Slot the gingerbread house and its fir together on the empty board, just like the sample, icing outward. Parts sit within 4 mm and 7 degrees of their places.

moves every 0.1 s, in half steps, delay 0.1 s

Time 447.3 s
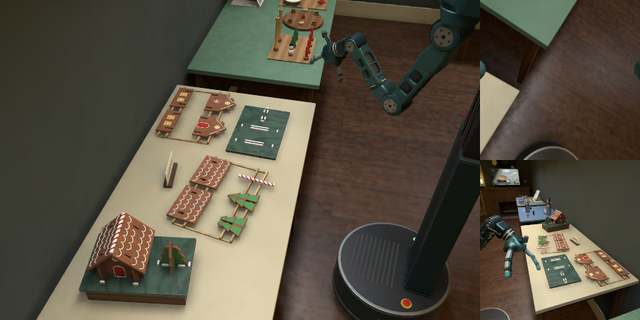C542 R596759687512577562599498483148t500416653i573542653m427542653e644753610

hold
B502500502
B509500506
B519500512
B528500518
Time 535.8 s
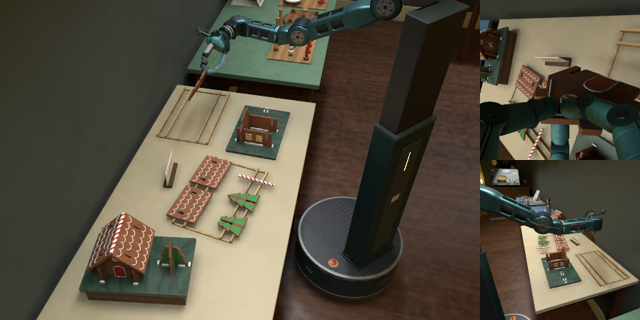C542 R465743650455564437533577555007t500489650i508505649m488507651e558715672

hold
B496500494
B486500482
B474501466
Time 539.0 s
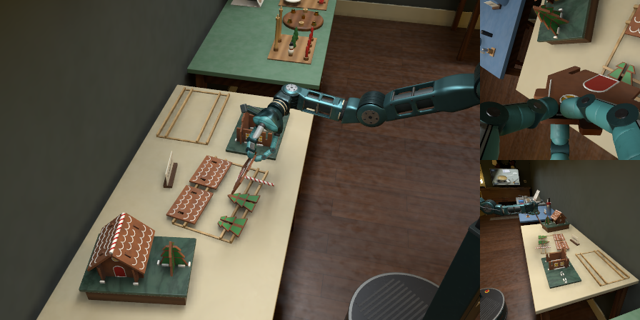C542 R511743518458565436531576556007t500489650i508505649m488507651e603715544

B473498528
B484499516
R497502510 B495499506
R496502511 B506499506
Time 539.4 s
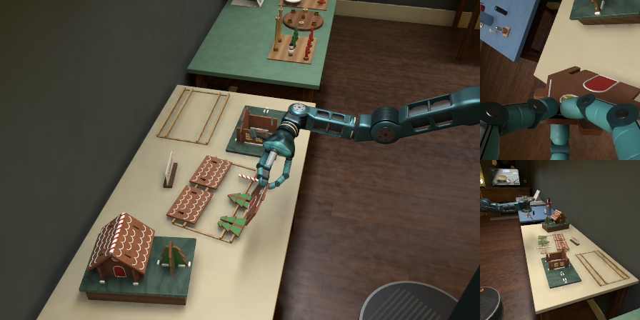C542 R519743492464564433526576559007t500489650i508505649m488507651e607716526

B516499516
B525499529
R496502501 B533500540
B542501550
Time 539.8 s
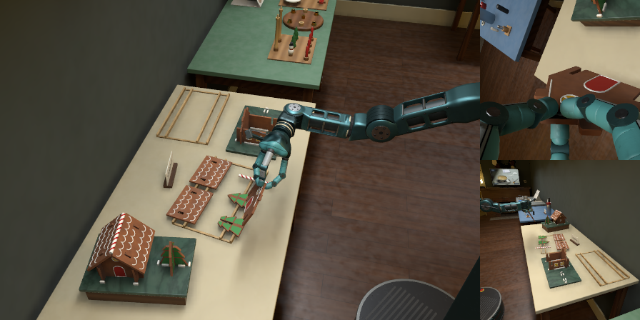C542 R516743493465564432525577559007t500489650i508505649m488507651e602715528

R498502497 B549502558
R497502500 B555503564
R496502501 B560504569
B565504573
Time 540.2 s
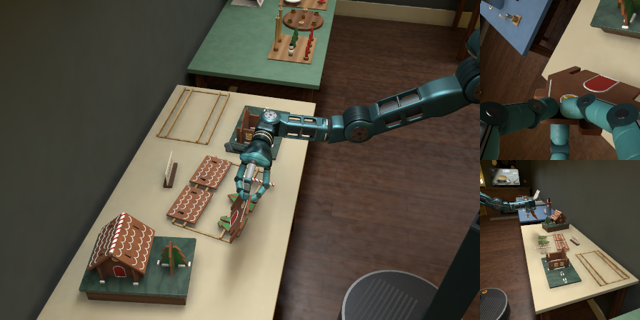C542 R503743478477564427515577563007t500489650i508505649m488507651e584716528

B568505575
B570505578
B571506578
R500500497 B570506576
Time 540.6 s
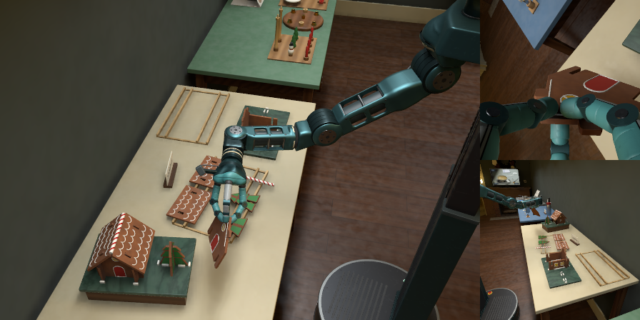C542 R489743457494564424501577564007t500489650i508505649m488507651e557715522

B568506573
B564505567
B560505562
B553504555
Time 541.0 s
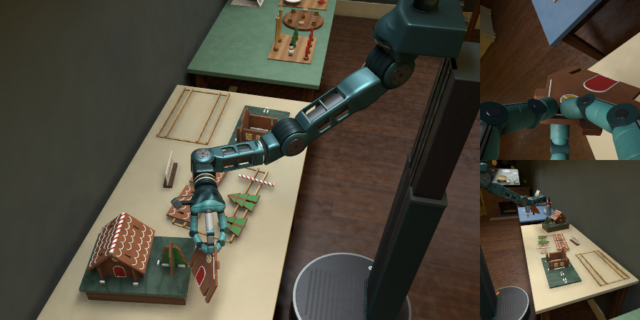C542 R480743432511564424487577563007t500489650i508505649m488507651e533715511

R503498500 B547503548
B539503539
B531502531
R504498502 B522502520
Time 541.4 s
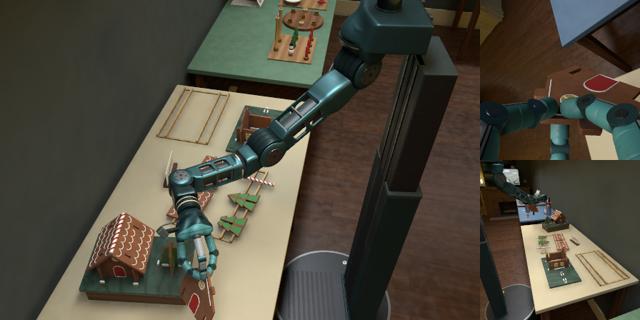C542 R477743413523564427477577560007t500489650i508505649m488507651e517715500

B513501510
R502496503
hold
hold
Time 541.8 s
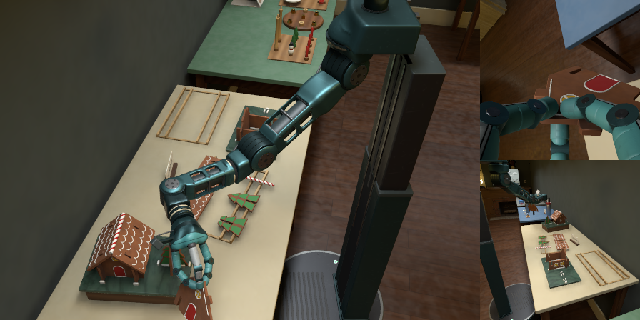C542 R475743409525564428475577559007t500489650i508505649m488507651e512715497

hold
hold
hold
hold
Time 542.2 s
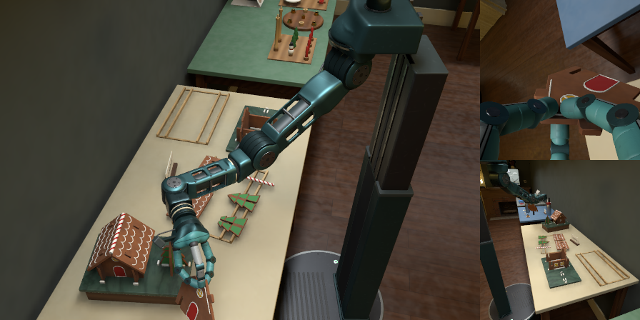C542 R476743409525564428475577559007t500489650i508505649m488507651e512715497

hold
hold
R493492511 B500500500
R480486523503500500500
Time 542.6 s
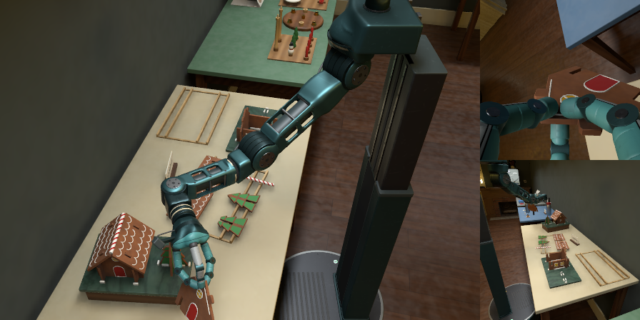C542 R476743409525564428475577559007t500489650i508505649m488507651e512715497

R463476540504502499500
R454468554504502499500
R443462573507502499500
R436460586511502501500
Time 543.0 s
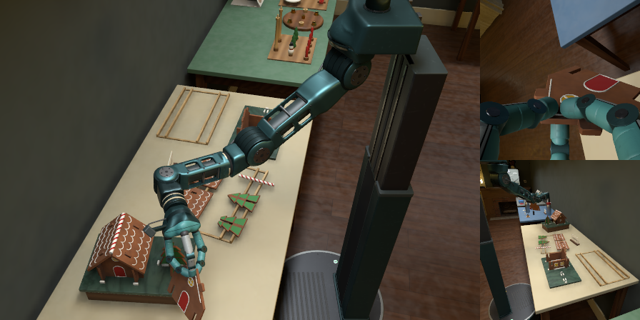C542 R469738417525566429475575561007t500489650i508505649m488507651e508712501

R435462595512502503500
R437470598514502504500
R441480603517504505500
R445486605519504508500
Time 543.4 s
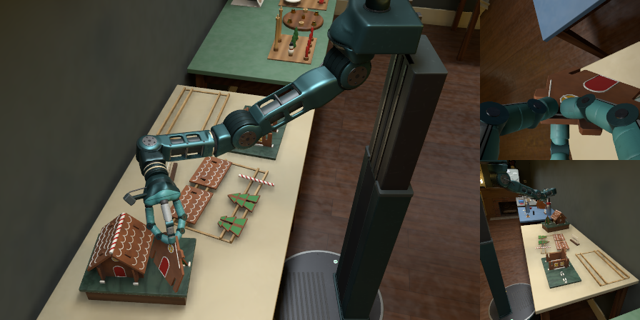C542 R457732434523571434475570567007t500489650i508505649m488507651e499704510

R447496608520504510500
R450502608523504510500
R457512610524502511500
R461518609526500513500
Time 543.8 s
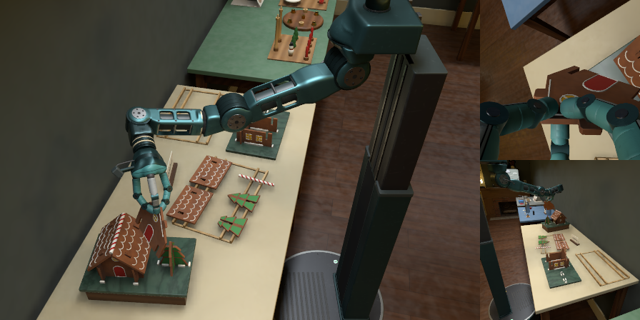C542 R443730460515582445474557578007t500489649i508505649m488507651e494697520

R464526610527500512500
R469532609528498513500
R474538609530496515500
R477542607532494515500
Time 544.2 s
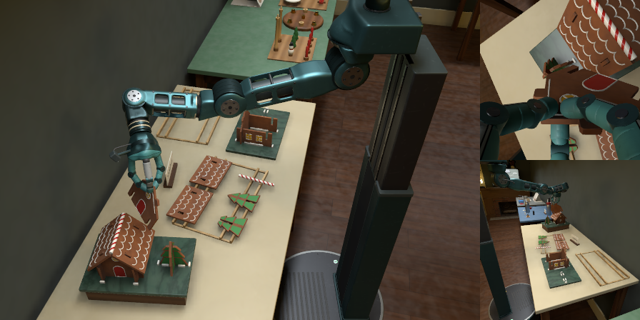C542 R435736484507592462469538587007t500489649i508505649m488507651e491692528

R482546606532490515500
R486550605534486514500
R489554606537480514500
R491552604537476514500
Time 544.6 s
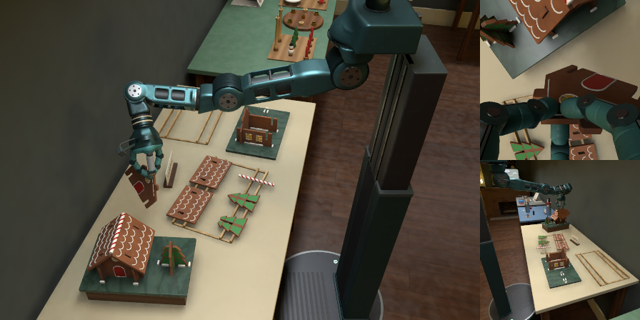C542 R431747508498599485460513591007t500489649i508505649m488507651e490691535

R494552602537470514500
R498554601539464510500
R500552597540458509500
R499548592539452507500
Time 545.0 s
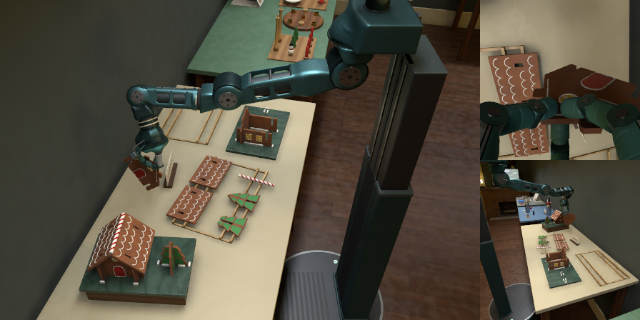C542 R429758531489599511441485579007t500489649i508505649m488507651e491692538

R500544584538450503500
R502536577537446499500
R502530567535444496500
R501524560535444493500
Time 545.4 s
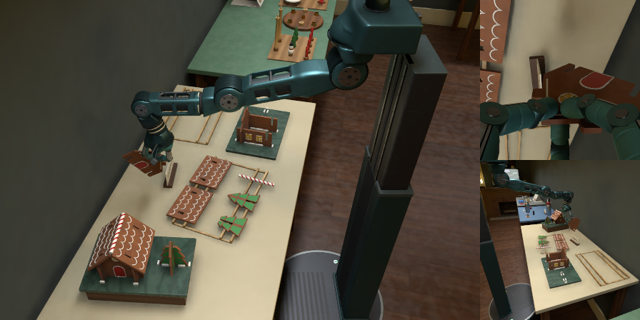C542 R429767550478593531418466545007t500489649i508505649m488507651e492697539

R501516556535444490500
R501510550533444487500
R502502547532446482500
R502496544532446480500
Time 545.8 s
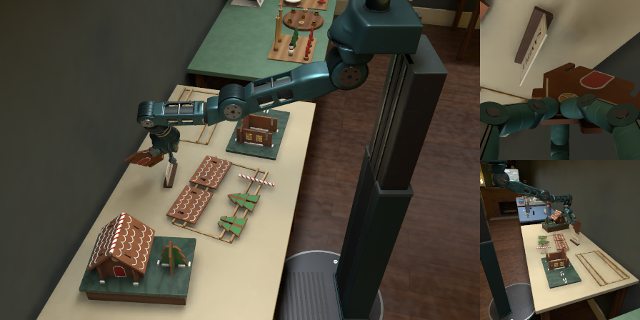C542 R429771563469586541406467499007t500489649i508505649m488507651e495705539

R502486544533448477500
R506480546535452473500
R508468549535454470500
R514458553535458467500
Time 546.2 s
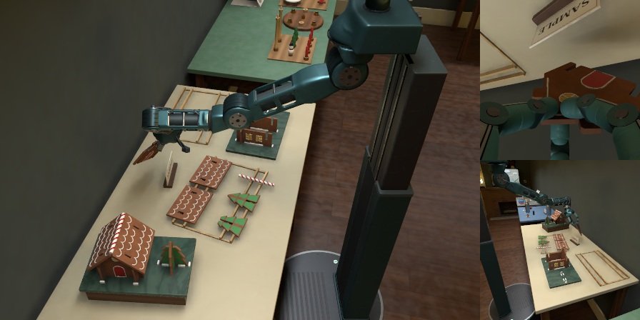C542 R429769574467581549410489457007t500489649i508505649m488507651e498712538

R521448559537464466500
R529442566537470466500
R541438572536478469500
R554436575533486471500
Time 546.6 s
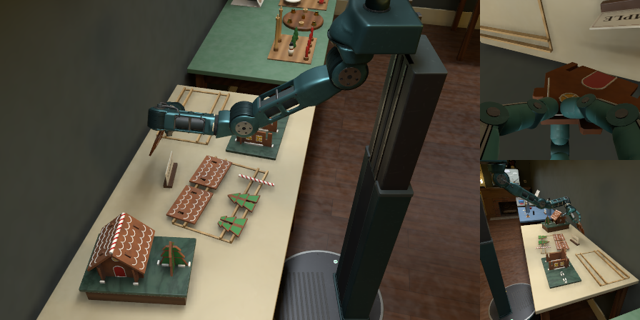C542 R433758587471575560427524435007t500489649i508505649m488507651e503721539

R565442576527494476500
R575450576522500480500
R585462573518504484500
R593474569514508486500
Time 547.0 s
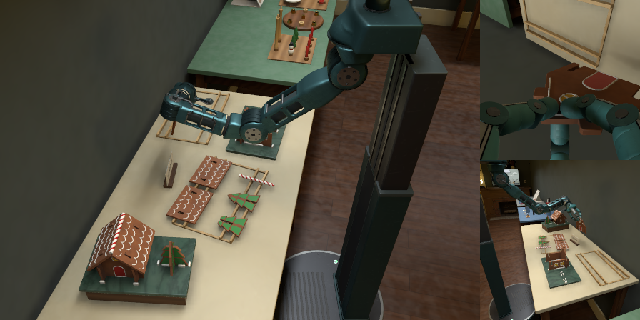C542 R447745603480566572438549438007t500489649i508505649m488507651e512731544

R598486566509510488500
R603496559505510491500
R605508552504510492500
R608518547501512492500
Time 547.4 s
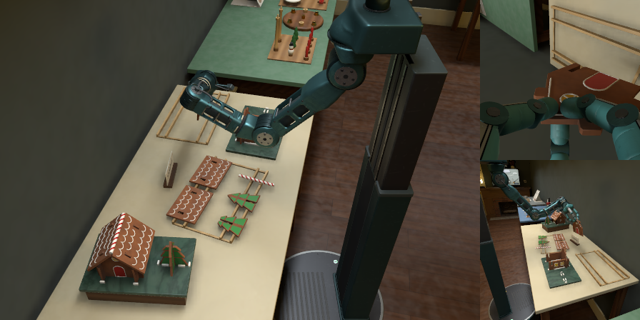C542 R465742616489563577440558445007t500489649i508505649m488507651e523740549

R609524539499512493500
R612530532498510494500
R611536524497510492500
R610540517494510492500
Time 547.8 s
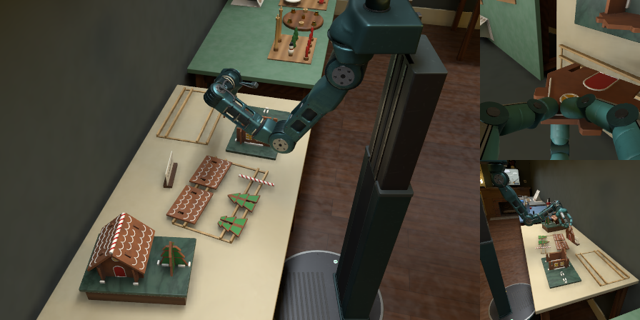C542 R492747627499563577439561449007t500489649i508505649m488507651e538749551

R609544509492510493500
R608544501492508493500
R597542497492508493500
R580534495492506493500
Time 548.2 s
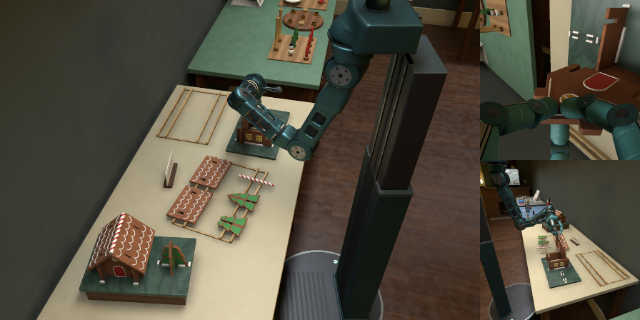C542 R516756629507567574439561450007t500489649i508505649m488507651e554755549

R558526495495504497500
R538518496496504498500
R517510499
R504502499
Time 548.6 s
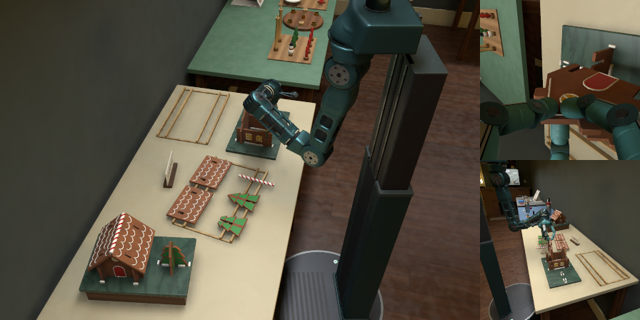C542 R530762628511570570439561449007t500489649i508505649m488507651e563757545

hold
hold
R500506500500500503500
R499516498499498506500
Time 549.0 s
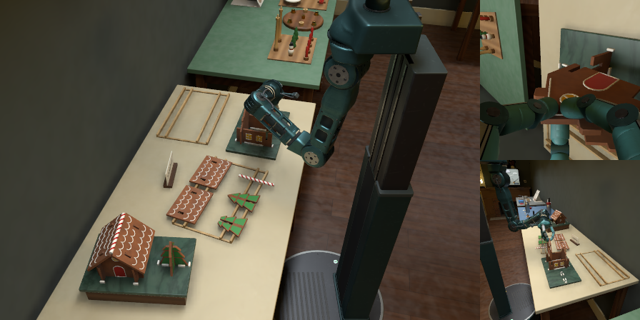C542 R530763628512570570439561449007t500489649i508505649m488507651e564757545

R499522498
R499524498
R500526500
R500526500
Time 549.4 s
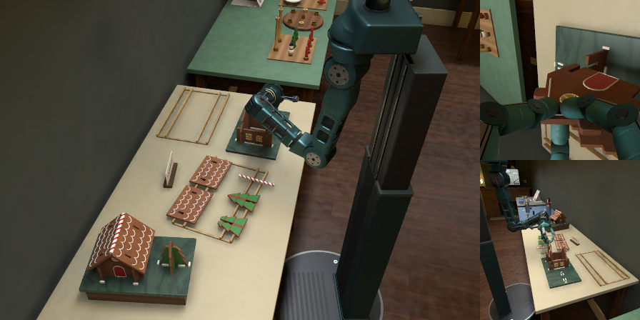C542 R530766628510571570438559449007t500489649i508505649m488507651e565757543

R500526500
R500526500498500501500
R500522500
R500518500
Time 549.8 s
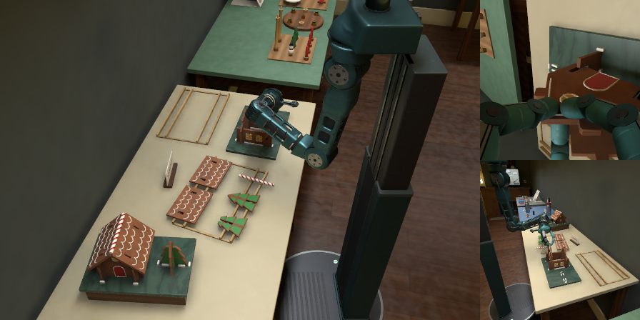C542 R530773628509571570438559448007t500489649i508505649m488507651e567757543

R499510498
hold
hold
hold
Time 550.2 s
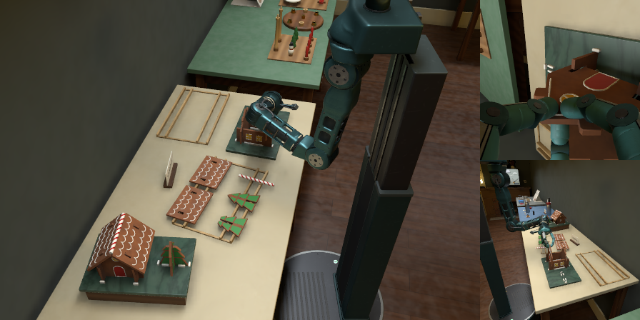C542 R530775628509571569437558448007t500489649i508505649m488507651e567757542

R500500500
R500502500501500502500
R500504500
R502504499
R502504499
R500504500
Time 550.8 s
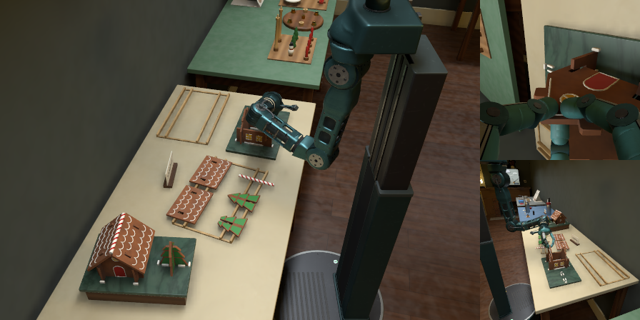C542 R530776628509571570437558449007t500489649i508505649m488507651e567757542

R500506500
R500504500
R500504500
R500504500
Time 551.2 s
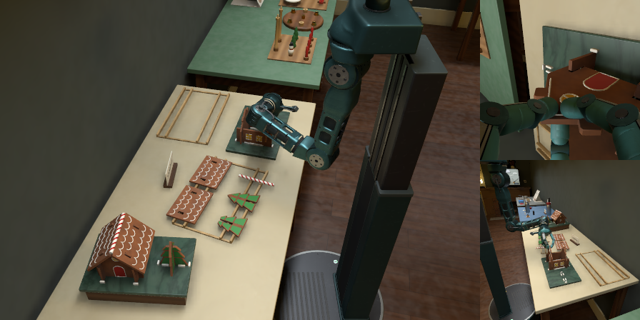C542 R530777628509571570437558449007t500489649i508505649m488507651e568757542

R500506500
R500508500
R500510500
R500512500
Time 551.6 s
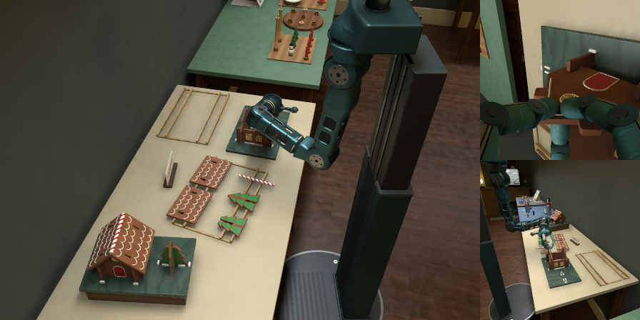C542 R530778628509571570437558449007t500489649i508505649m488507651e568757542

R500510500
R502510499
R502510499
R500512500
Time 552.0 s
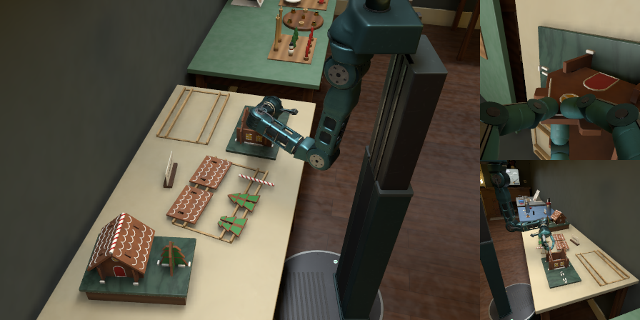C542 R530781628509571570437558449007t500489649i508505649m488507651e568757542

R500510500
R500510500
R500510500
R500512500
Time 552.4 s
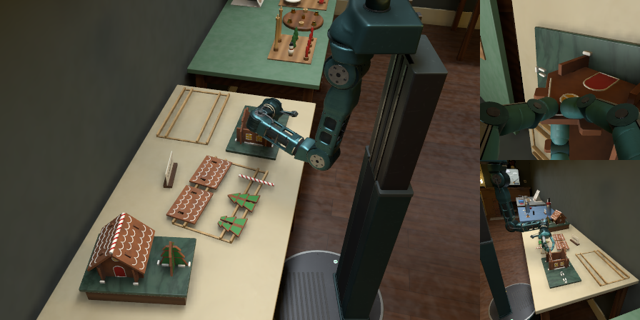C542 R530783628509571570437558449007t500489649i508505649m488507651e568757542

R499510498
R499508498
R500506500
hold
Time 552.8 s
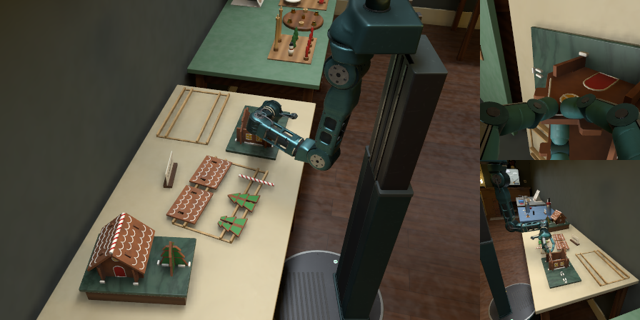C542 R530785628509571570437558449007t500489649i508505649m488507651e568757542

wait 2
Rt500499500i499499499m506497497
Rt500494502i505503502m499500500
R500500500t500491503i509505503m495503501
Rt500492503i510506504m494503502
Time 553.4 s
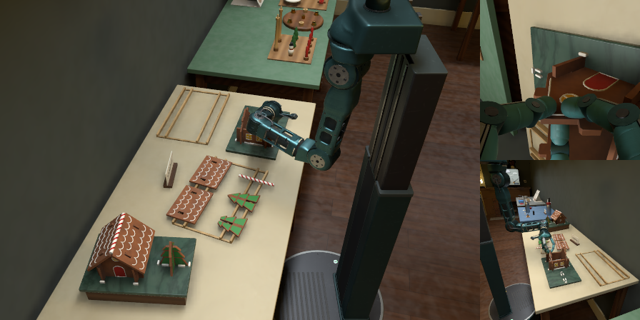C542 R530786628509571570437558449011t500485650i510506650m487508651e568757542

Ri507504502
Ri503502501m498501501
hold
hold
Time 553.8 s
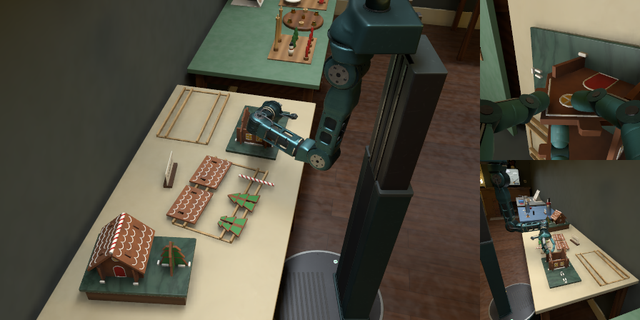C542 R530786628509571570437558449025t500479653i518511653m482510653e568757542

Ri499500500
R499498498
R499494496
R499488488
R497482480501500502500
R492476471501500507500t500495500i504502500m496502500
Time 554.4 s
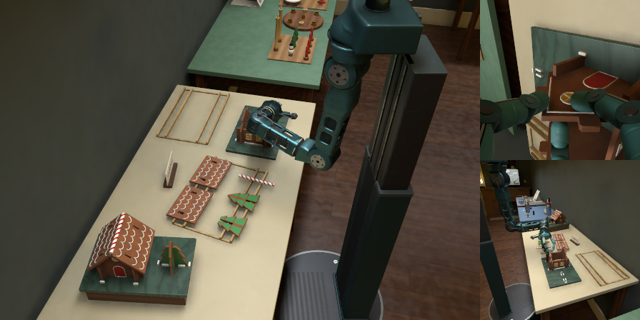C542 R530785627509571570437558449025t500479653i518510653m482510653e569757541

R484472464500502513500t500490500i509505500m491505500
R473474463500504520500t500485500i513508500m487508500
R464480464499506528500t500483500i515509500m485509500
R454490468498508537500t500483500i516509500m484509500
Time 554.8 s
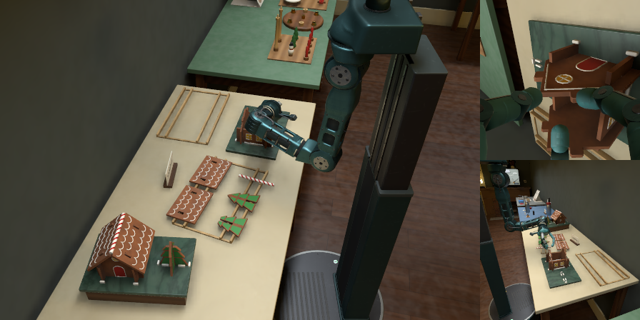C542 R526779619503571570431553450043t500469653i526515653m474515653e570758540

R448498470499510544500t500483500i516509500m484509500
R444506471496510547500t500483500i516509500m484509500
R441510473493510546500t500483500i516509500m484509500
R439512474490512546500t500483499i516509499m484509499
